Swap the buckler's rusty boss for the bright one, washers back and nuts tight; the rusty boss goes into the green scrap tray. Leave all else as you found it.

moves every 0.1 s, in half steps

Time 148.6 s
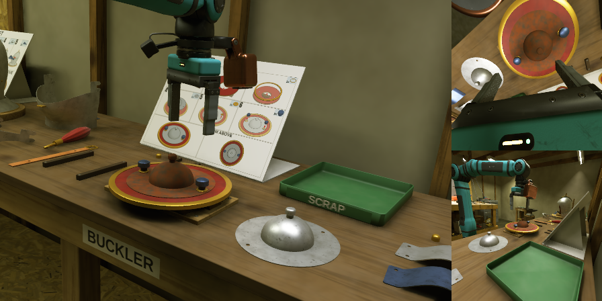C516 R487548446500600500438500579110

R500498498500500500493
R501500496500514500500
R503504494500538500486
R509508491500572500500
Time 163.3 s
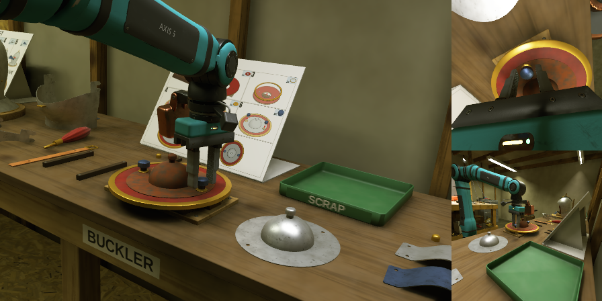C516 R494575441500600499420499440035

R500498498502652500500
R500498498502652500500
R499498496500650498500
R500498498500650500500
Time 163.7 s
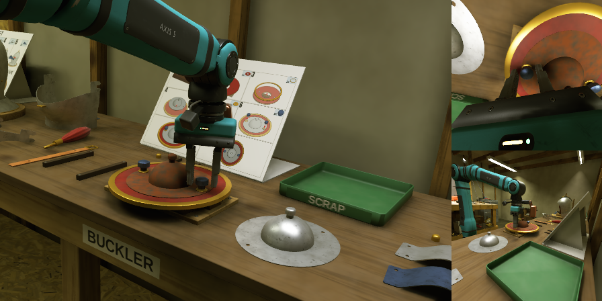C516 R494575441499600500400499509035

R500498498500650500500
R498498498500652500500
R498496498500652498500
R498496498500652498500
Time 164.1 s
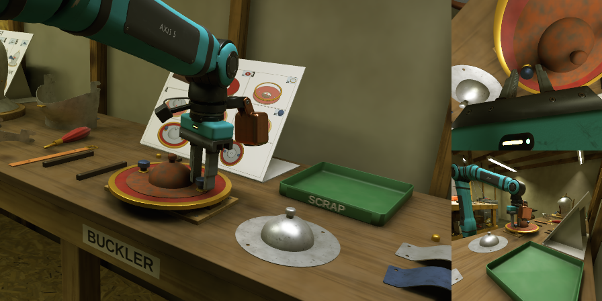C516 R494575441499600500448500585035

R500498498500652500500
R500498498500652500500
R500498498500652500500
R500498498500652500500
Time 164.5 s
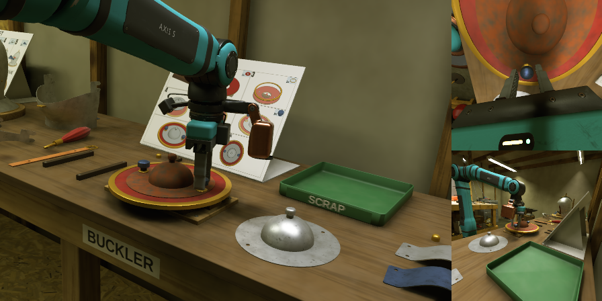C516 R494575441500600500528500596035

R500498498500652500500
R500498498500652500500
R500498498500650500500
R498498498500644500500
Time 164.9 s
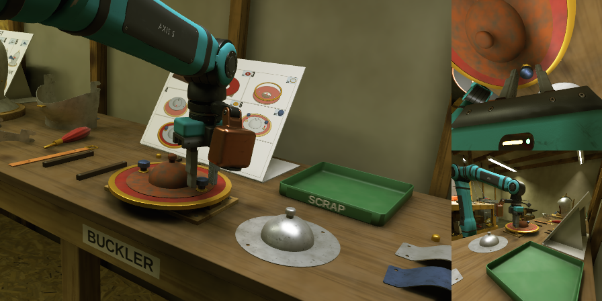C516 R494575441500600500590499544035

R498498498500608502500
R500498498500568502465
hold
R500498498500502500500
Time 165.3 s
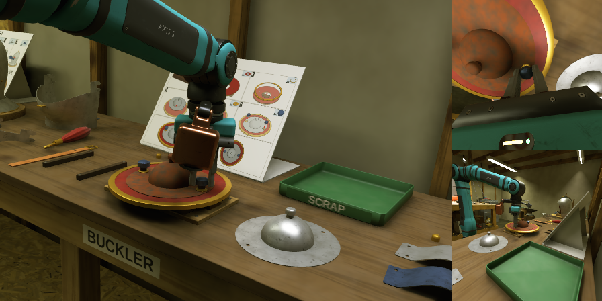C516 R494575441500600500600500497023

R500496498500454500500
R500496498500408500500
R500496498500372500500
R500498498500356500500
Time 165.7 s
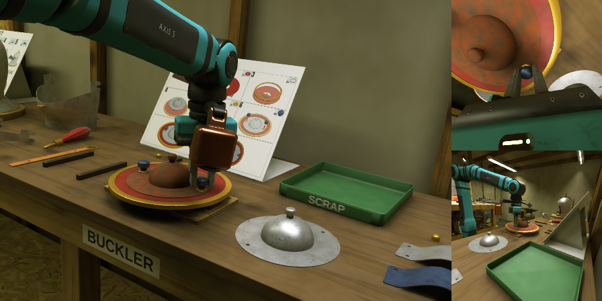C516 R494575441500600500594500534023

R500498498500350500500
R500498498500348500500
R500498498500348500500
R498498498500348500500
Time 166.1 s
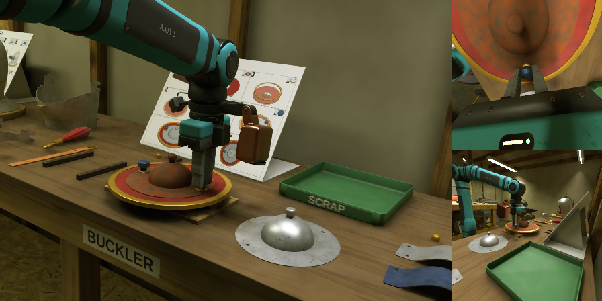C516 R494575441499600500539500592023

R498498498500348498500
R498498498500346498500
R500498498500346500500
R500498498500346500500
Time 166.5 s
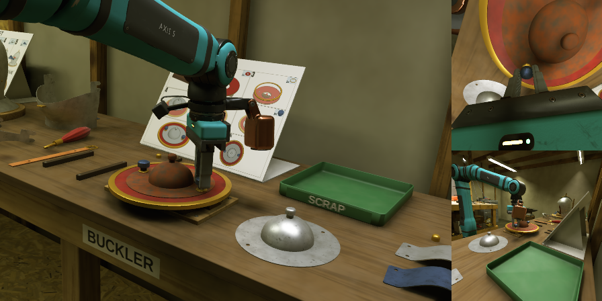C516 R494575441500600500458500591023

R500498498500348500500
R499498496500348500500
R499498496500348500500
R499498496500348500500
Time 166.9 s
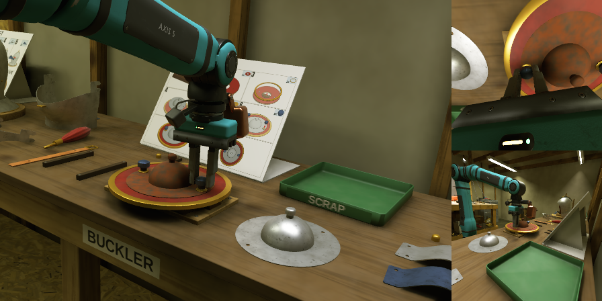C516 R494575441500600500404500530023

R499498496500348500500
R499498496500348500500
R500498498500346500500
R500498498500346500500
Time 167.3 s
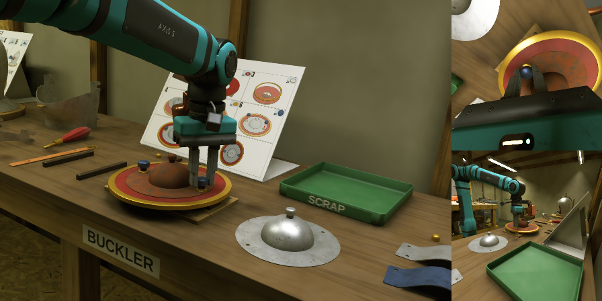C516 R494575441500600500414500449023

R500498498500348500500
R500498498500348500500
R500498498500348500500
R500498498500348500500
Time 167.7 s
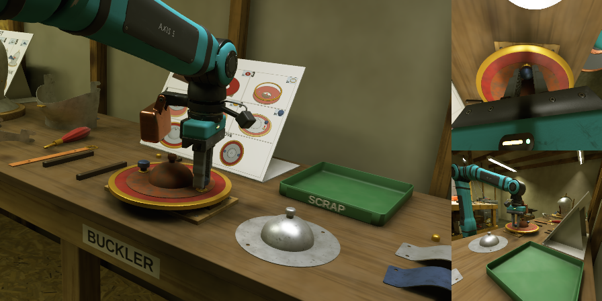C516 R494575441500600500480500402023

R500498498500348500500
R500498498500354500500
R500498498500392500500
hold
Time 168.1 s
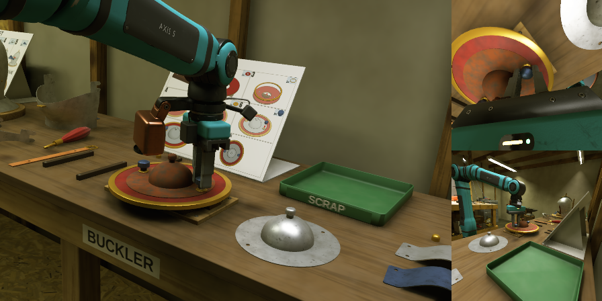C516 R494575441500600500555500417023

hold
hold
hold
hold
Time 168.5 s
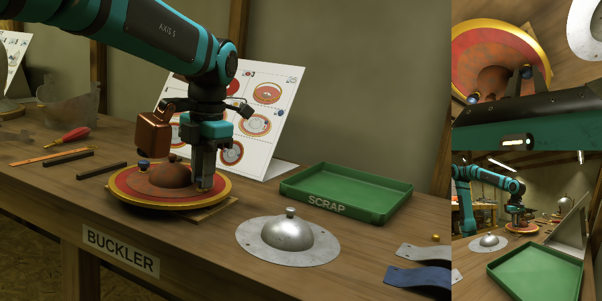C516 R494575441500600500564500423023

R500498498500500500512
R500498498500508500500
R500498498500548500500
R500498498500592500500
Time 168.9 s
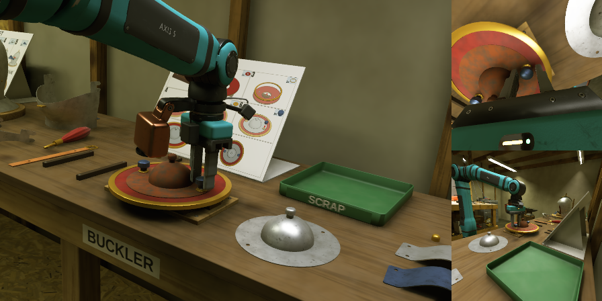C516 R494575441500600500554500416035

R500498498500628500500
R500498498500644500500
R500498498500650498500
R500498498500652498500
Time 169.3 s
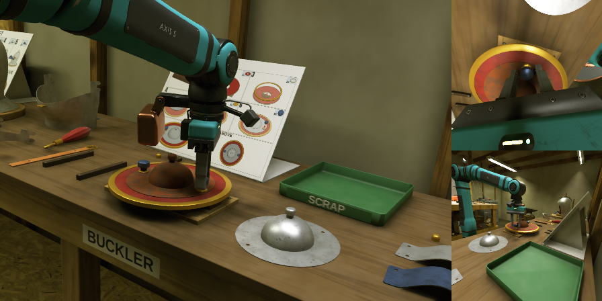C516 R494575441500600499490499400035

R500498498502652500500
R500498498502652500500
R498498498502652500500
R498498498500650500500
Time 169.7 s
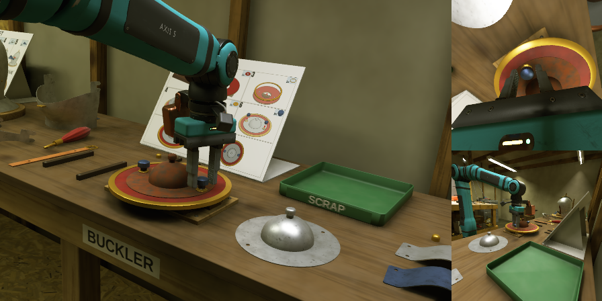C516 R494575441500600500420500440035

R498498498500650500500
R500498498500652500500
R500498498500652498500
R500498498500652498500
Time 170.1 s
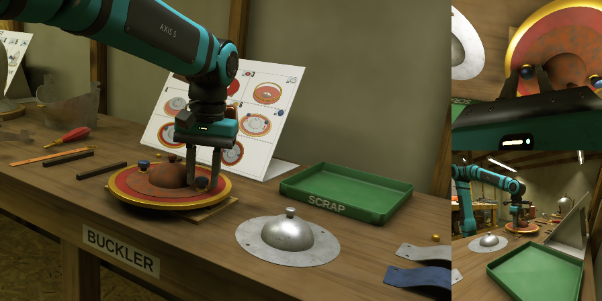C516 R494575441499600500404500529035

R500498498500652498500
R498496498500652500500
R498496498500652500500
R498496498500650500500
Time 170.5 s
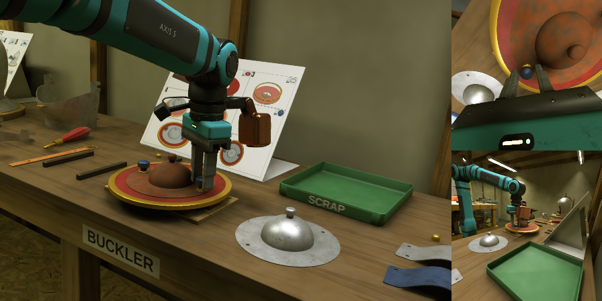C516 R494575441499600500457500590035

R500498498500650498500
R500498498500652498500
R500498498500652500500
R500498498500652500500
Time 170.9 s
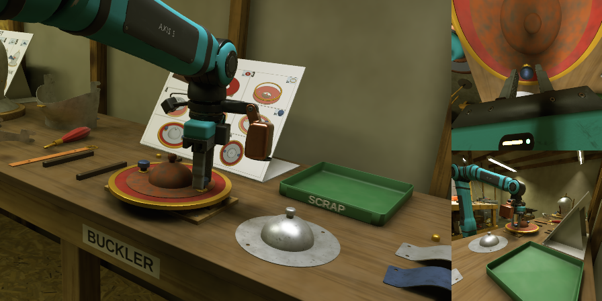C516 R494575441500600500538500593035

R500498498500652500500
R500498498500652500500
R500498498500652500500
R500498498500644500500
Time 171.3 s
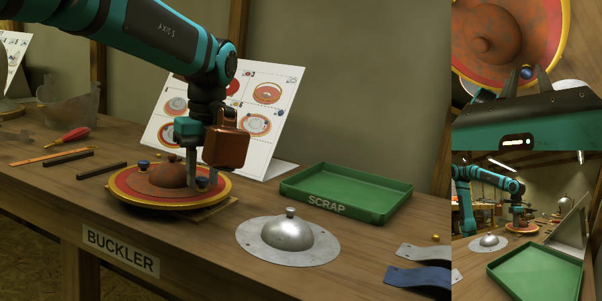C516 R494575441500600500590500544035

R500498498500608500500
R498498498500566500465
R498498498500530502500
R498498498500502502500
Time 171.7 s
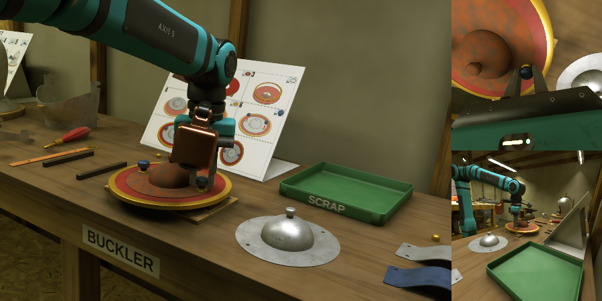C516 R494575441500600500600500497023

R500498498500456500500
R500498498500408500500
R500498498500372500500
R500498498500354500500
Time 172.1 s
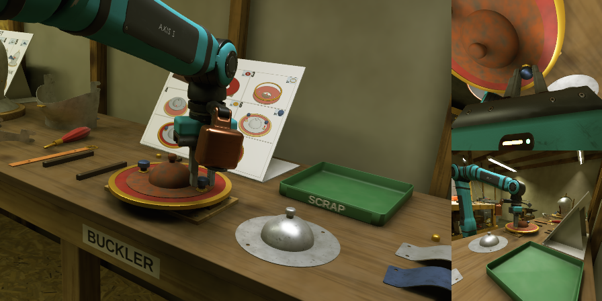C516 R494575441500600500590500543023

R500498498500350500500
R498498498500348500500
R498498498500348500500
R498498498500348500500
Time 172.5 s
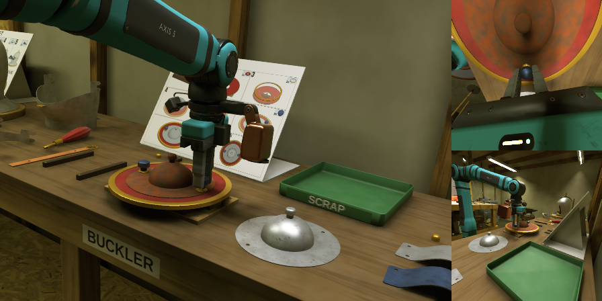C516 R494575441500600500539500592023

R498498498500348500500
R500498498500348500500
R500498498500346498500
R500498498500346498500
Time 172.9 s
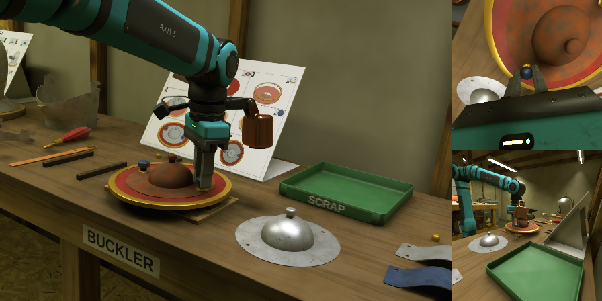C516 R494575441500600500449500586023

R500498498500346498500
R500498498500348500500
R500498498500348500500
R500498498500348500500
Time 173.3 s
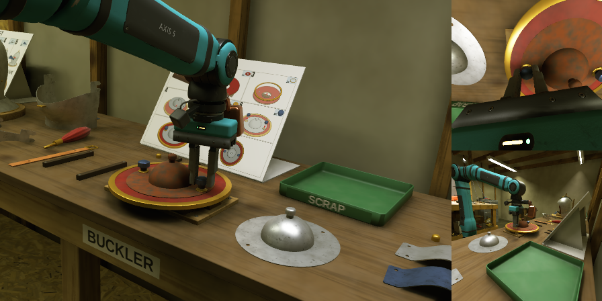C516 R494575441500600500404500530023

R500498498500348500500
R500498498500348500500
R500498498500348500500
R500498498500346500500
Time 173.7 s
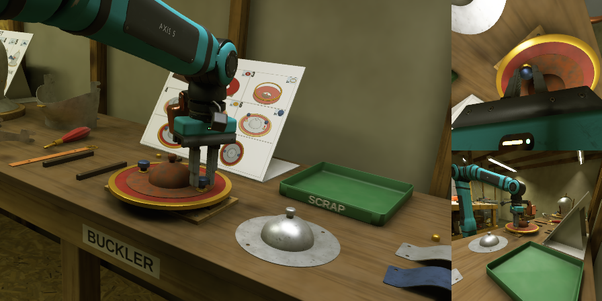C516 R494575441500600500420500440023

R500498498500346500500
R500498498500346500500
R500498498500348500500
R500498498500348500500
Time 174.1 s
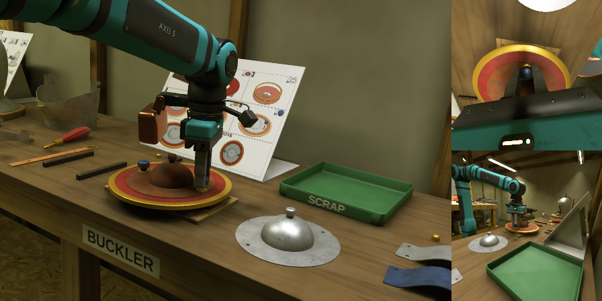C516 R494575441500600500491500400023

R500498498500348500500
R500498498500356500500
R500498498500394500500
R500498498500438500500
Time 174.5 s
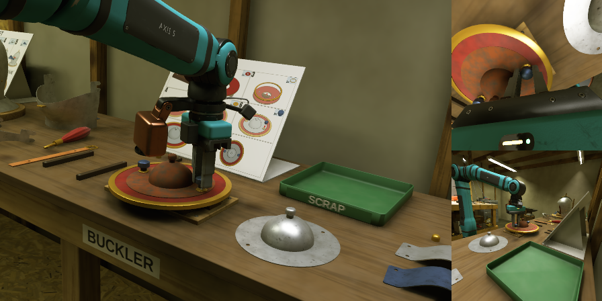C516 R494575441500600500559500419023

hold
hold
hold
hold
R500500498500502500512
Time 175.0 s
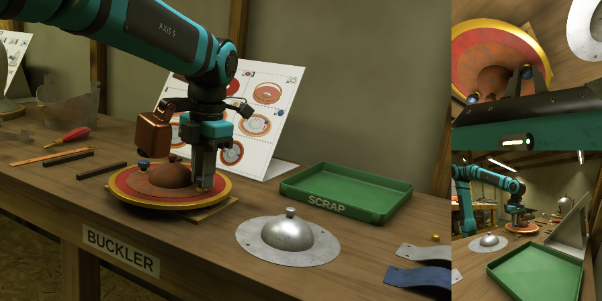C516 R494575441500600500564500423023

R500500498500510500500
R500498498500548500500
R500498498502592500500
R500496498502628500500
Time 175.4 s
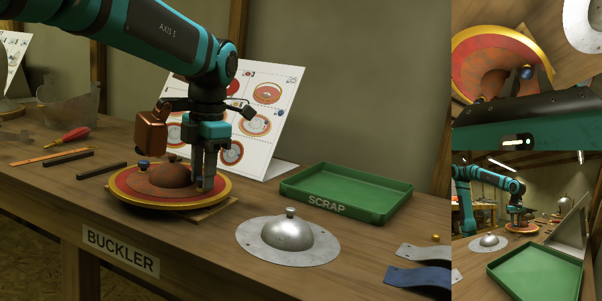C516 R494575441500600500547500412035

R500498498500644500500
R500498498500650500500
R498498498500650500500
R498498498500652500500
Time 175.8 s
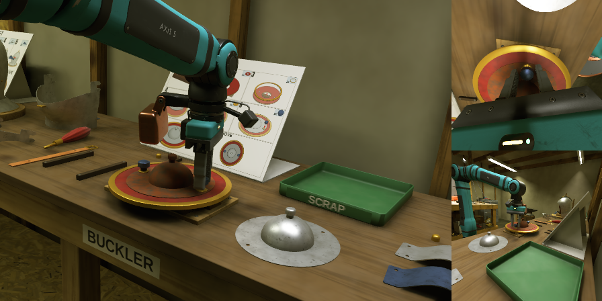C516 R494575441500600499470499405035

R498498498502652500500
R500498498502652500500
R500498498502652500500
R500496498500652500500
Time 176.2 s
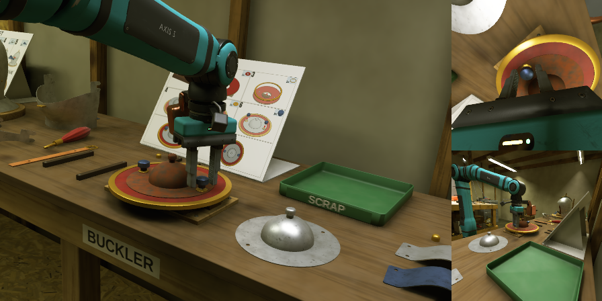C516 R494575441500600500409500458035

R500498498500652500500
R500498498500650500500
R498498498500650498500
R498498498500652498500
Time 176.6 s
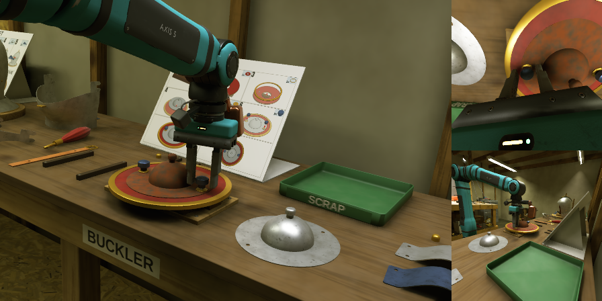C516 R494575441499600500408500539035

R498498498500652498500
R500498498500652500500
R500496498500652500500
R500496498500652500500
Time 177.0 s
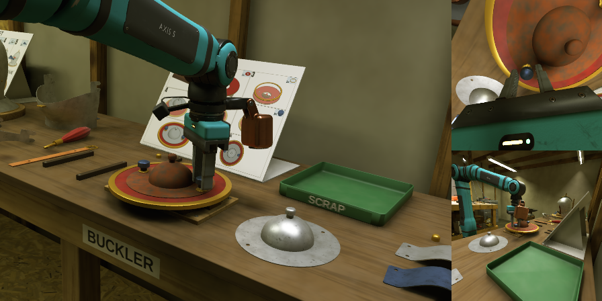C516 R494575441500600500457500590035

R500498498500652500500
R500498498500650500500
R500498498500650500500
R498498498500652500500
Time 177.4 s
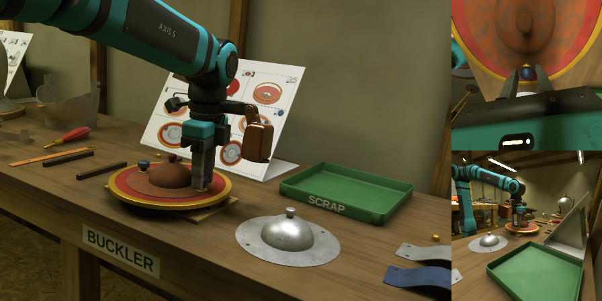C516 R494575441500600500538500593035

R498498498500652500500
R498498498500652500500
R500498498500644500500
R500498498500610500500
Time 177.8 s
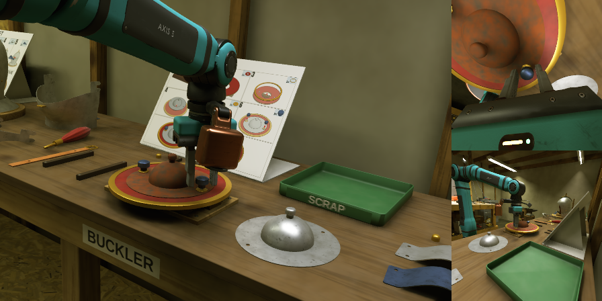C516 R494575441500600500597500525035

R500498498500568502465
hold
R500498498500502502500
R500498498500454500500
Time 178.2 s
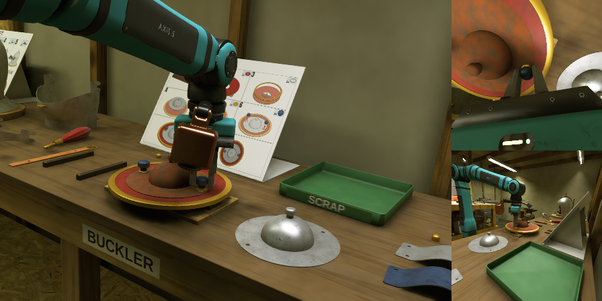C516 R494575441500600500600500497023

R500498498500408500500
R500498498500370500500
R500498498500354500500
R500498498500350500500
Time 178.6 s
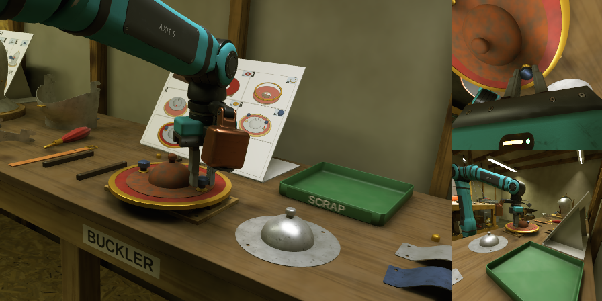C516 R494575441500600500585500552023

R500498498500348500500
R500498498500348500500
R500498498500348498500
R500498498500348498500
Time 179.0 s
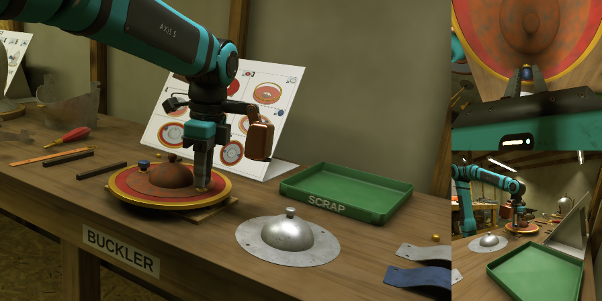C516 R494575441499600500519500598023

R500498498500348498500
R500498498500348500500
R500498498500346500500
R500498498500346500500
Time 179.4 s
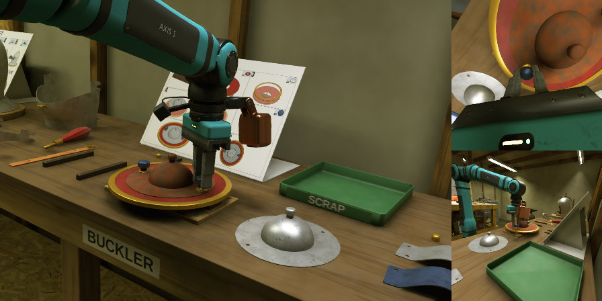C516 R494575441500600500440500580023

R500498498500346500500
R500498498500348500500
R500498498500348500500
R500498498500348500500
